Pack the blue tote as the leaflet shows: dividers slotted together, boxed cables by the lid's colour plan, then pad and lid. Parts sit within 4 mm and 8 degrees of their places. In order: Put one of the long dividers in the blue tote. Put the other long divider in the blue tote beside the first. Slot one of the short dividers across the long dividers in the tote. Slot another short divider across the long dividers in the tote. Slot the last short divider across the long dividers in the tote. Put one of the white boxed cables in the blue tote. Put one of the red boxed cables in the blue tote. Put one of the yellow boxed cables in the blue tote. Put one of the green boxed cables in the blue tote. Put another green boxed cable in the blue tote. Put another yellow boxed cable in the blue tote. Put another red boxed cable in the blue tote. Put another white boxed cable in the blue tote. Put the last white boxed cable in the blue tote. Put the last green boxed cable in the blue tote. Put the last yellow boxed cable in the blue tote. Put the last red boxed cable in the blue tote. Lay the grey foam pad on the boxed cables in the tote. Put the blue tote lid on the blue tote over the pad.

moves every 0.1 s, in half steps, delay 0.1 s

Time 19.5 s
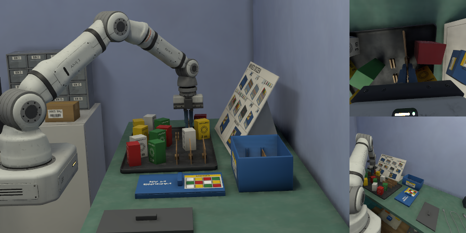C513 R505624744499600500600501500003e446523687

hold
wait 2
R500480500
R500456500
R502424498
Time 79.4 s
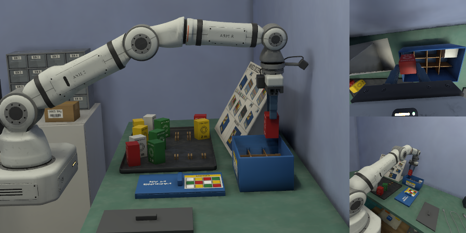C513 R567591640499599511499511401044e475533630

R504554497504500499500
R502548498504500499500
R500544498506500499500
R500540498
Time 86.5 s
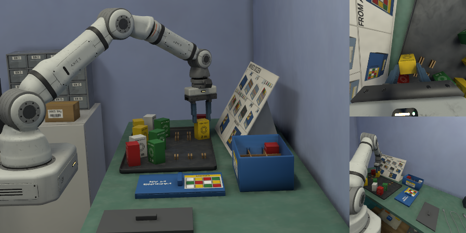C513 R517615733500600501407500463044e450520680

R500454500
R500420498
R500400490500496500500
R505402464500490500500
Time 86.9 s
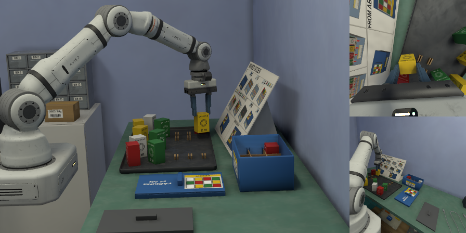C513 R517603733500600501407500462044e447515677

R509418435500482500500
R515446409500476500500
R516470397498470500500
R519488390498468500500
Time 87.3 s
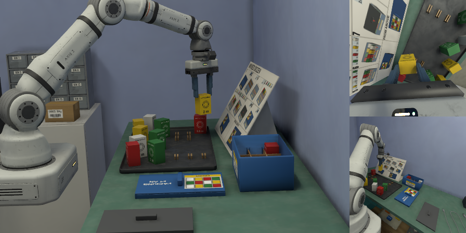C513 R519588721500600501413501451044e445507669

R521496388500468500500
R523500389500470500500
R529500390498470500500
R533502391498470500500
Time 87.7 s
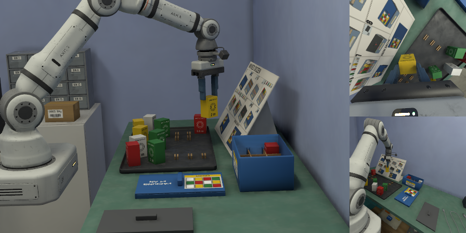C513 R524587697500600502426501432044e444501657

R536502393500470500500
R540500394500470500500
R542500396498470500500
R546502395498470500500
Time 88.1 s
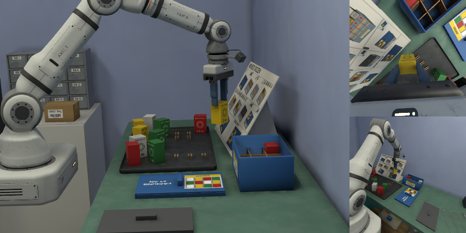C513 R532587674500600502444501417044e447500647

R549500397500472498500
R551500398500472498500
R554500402498472500500
R556502403498474500500
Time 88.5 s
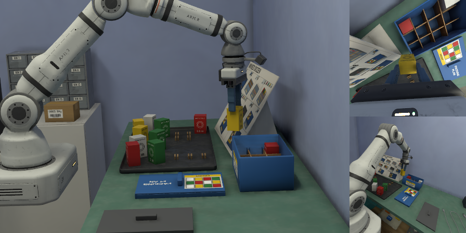C513 R544587649500600501465501406044e456507636

R560502402500474500500
R560500402500474498500
R561502406500474498500
R553502418500476498500
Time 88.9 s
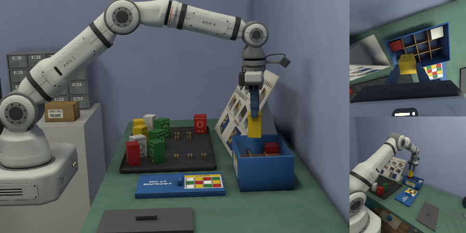C513 R555588631500600501482501402044e464515629

R545502430498480500500
R533500451498486500500
R520500469500492500500
R507498486
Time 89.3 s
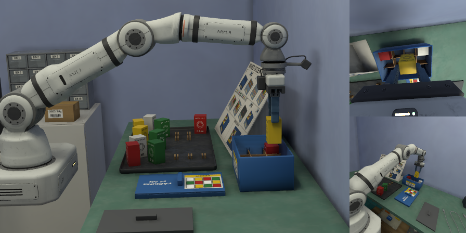C513 R565588616500600501497501400044e473529622

R501498496
hold
hold
hold
hold
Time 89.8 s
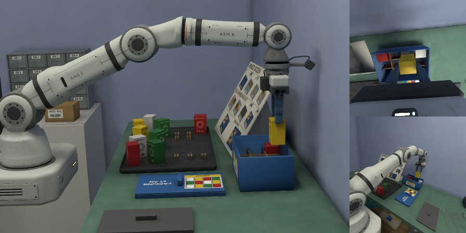C513 R567588614500600501499501400044e474532621

hold
R500514500
R502532500
R504548501500498500500
R506556501
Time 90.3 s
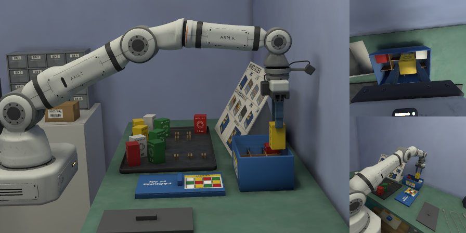C513 R567593614500600501499501400044e474532621

R504558501
R502554500
R500552500
R498546500
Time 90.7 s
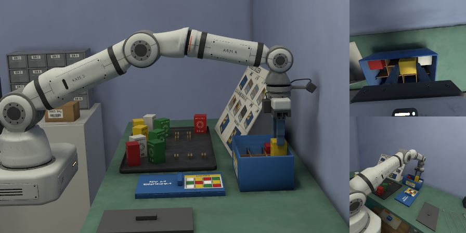C513 R568607614500600501499501400044e476536621

R498536500
R500524500
R500512500
hold
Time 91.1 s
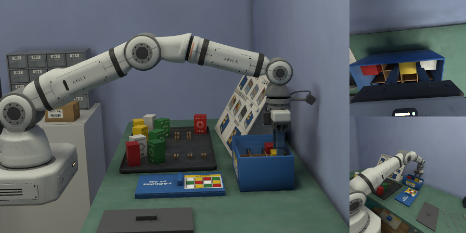C513 R568613614500600501499501400044e476538621

hold
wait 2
R500500500500500500515
R500498500500500500508
hold
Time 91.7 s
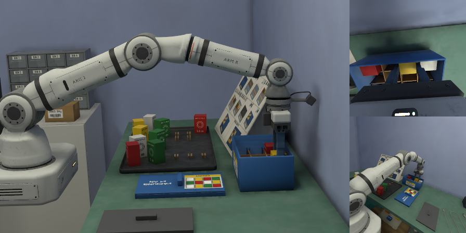C513 R568613614500600501499501400047e476538621

hold
hold
hold
R498482500
R495464503500502500508
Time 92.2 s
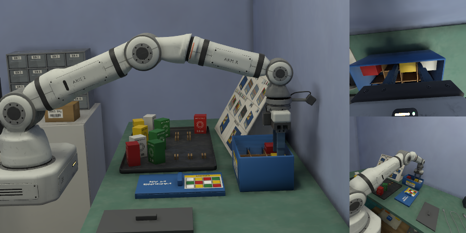C513 R568611614500600501499501400052e476537621

R473454526500506500500
R447460551500512500500
R428474567500514500500
R423492572500516500500
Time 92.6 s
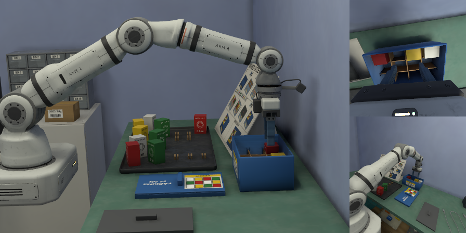C513 R560604621500600501493501400060e471526623

R423502574500516500500
R421502577500516500500
R421502575500516502500
R423502572500516502500
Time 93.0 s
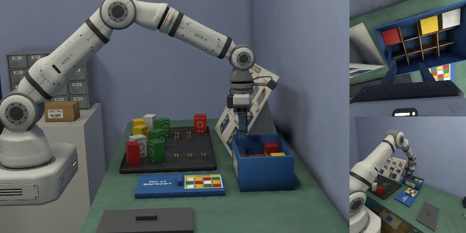C513 R543604637501600500481501402060e459510631

R423504574500518500500
R421502575502518500500
R421502575502516502500
R423502572500516502500
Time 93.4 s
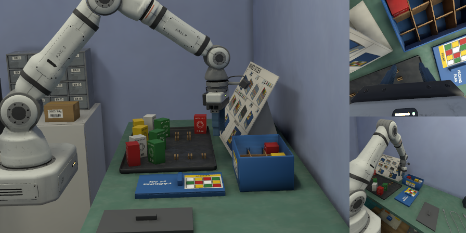C513 R524605655501600501467501406060e446498640

R423504574500516500500
R423502574500516500500
R423502574500516502500
R423504574500516502500
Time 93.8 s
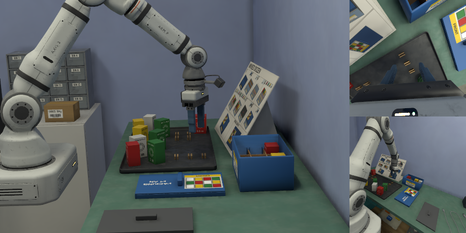C513 R507606671501600500456500410060e436492646

R423504574502516500500
R423502574502516500500
R423504574500518502500
R425504572500516502500
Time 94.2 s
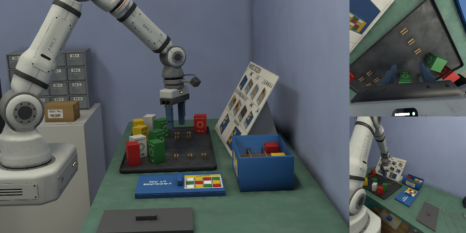C513 R493607685501600501446501416060e430490651

R433504564502514500500
R443502552502512500500
R460500536500508502500
R478500523500504502500
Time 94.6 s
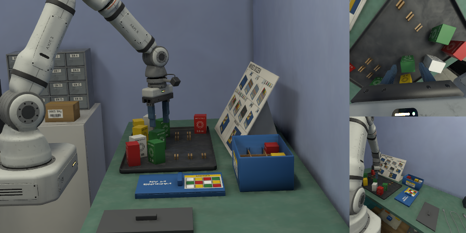C513 R479608698501600501438501422060e423488656

R490500510
hold
R500500500
hold
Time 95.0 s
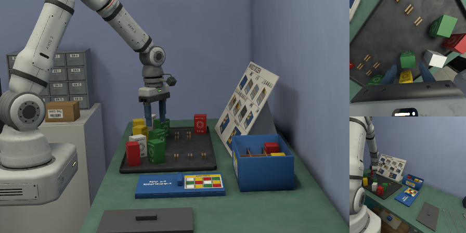C513 R477608700500600501437501422060e422488657

hold
hold
R504516497
R505532493
R503534495
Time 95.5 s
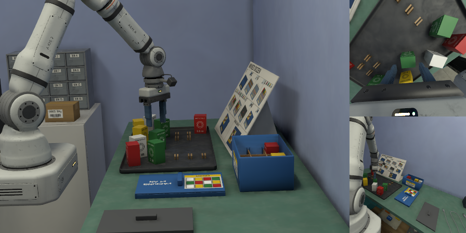C513 R477609700500600501437501422060e423488657

R500526498500500500460
R498516498500500500460
R500506500500500500460
R500500500500500500460
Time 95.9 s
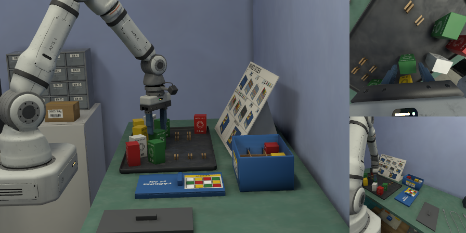C513 R478615699500600501437500422049e426490659

R500500500500500500460
R500500500500500500490
R500500500500500500490
R500500500500500500490
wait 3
R500480500
